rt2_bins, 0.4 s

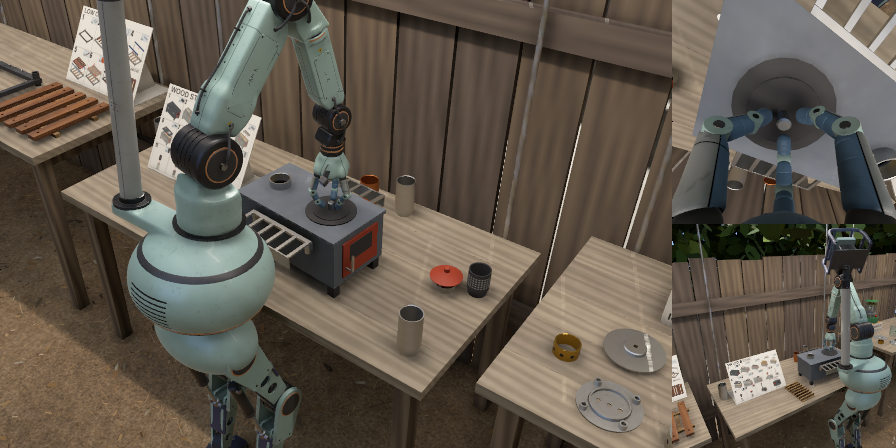R 335 -71 886, 0 1 -100, 9 100 1, 32, tips 0 -24 146, 21 12 147, -21 12 146. Base. Camera -877 -1004 1902, 65 49 -58, 60 -80 0

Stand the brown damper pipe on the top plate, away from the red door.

0 128 128 154 128 128 128 198 128 128 128 128 128 128 128 128 128 128 128 128
